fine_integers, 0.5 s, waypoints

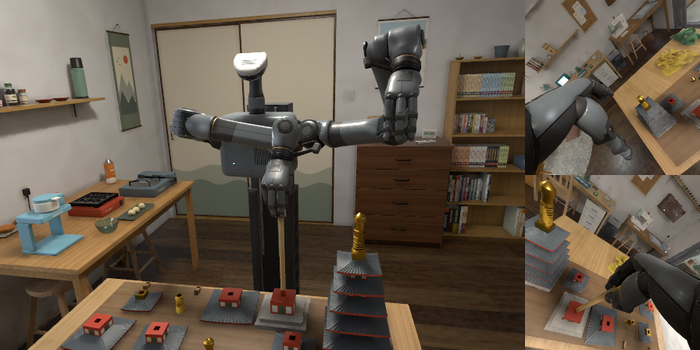R 516 239 330, 1 1 -100, 100 -4 1, 3, tips 16 36 122, 24 55 124, 6 56 124, -14 43 56. L 496 505 545, 0 -1 -100, -100 0 0, 96, tips 17 13 122, 29 -106 123, 6 -107 125, -18 -107 121. Base. Camera 1344 504 681, -90 -34 -28, -34 94 -4
51636,23887,33024,-22645,-21771,-142,288,1599,3636,12230,2427,5543,12374,560,5606,12440,-1354,4252,5610,49647,50458,54503,22176,-22193,54,9600,1687,1263,12196,2906,-10597,12349,560,-10689,12459,-1799,-10703,12099,0,0,0

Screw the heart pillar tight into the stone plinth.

51718,23747,33100,-22673,-21724,-16,536,1599,3525,12234,2427,5650,12377,560,5707,12446,-1343,4256,5602,49723,50414,54463,22175,-22191,45,9600,1684,1263,12196,2906,-10597,12349,560,-10689,12459,-1799,-10703,12099,1,1,-2
